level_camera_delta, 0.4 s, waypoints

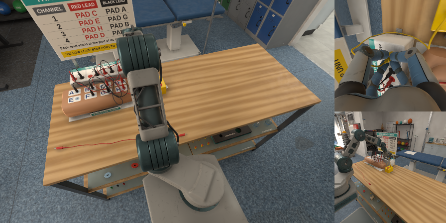R -180 583 721, -16 85 50, -48 37 -79, 10, tips 0 -17 156, 11 0 154, 0 11 153, -18 0 156. Base. Head -18 56. Camera 1526, 0 83 56, 100 0 0

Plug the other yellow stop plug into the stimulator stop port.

R500501500500500501520t500492500i512500502m500512503r493500500 B500500500 E501500
